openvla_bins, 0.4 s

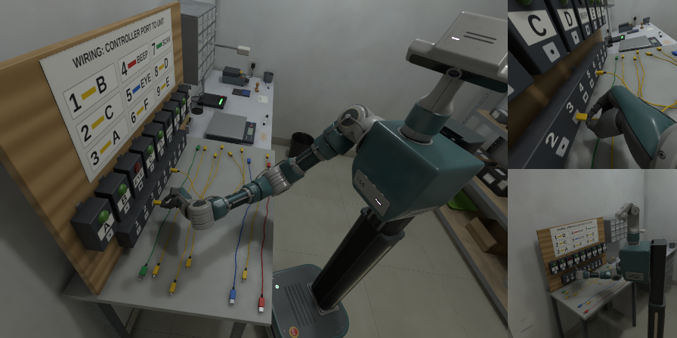R -324 124 868, -87 33 38, 9 -64 76, 0, tips 14 40 123, 16 56 125, 7 45 65, -10 42 58, -22 41 52. Base. Camera 1562, 15 -75 -65

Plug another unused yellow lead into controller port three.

129 128 128 128 128 128 0 128 127 129 128 129 129 128 128 127 128 128 128 128 128 127 128 128 128
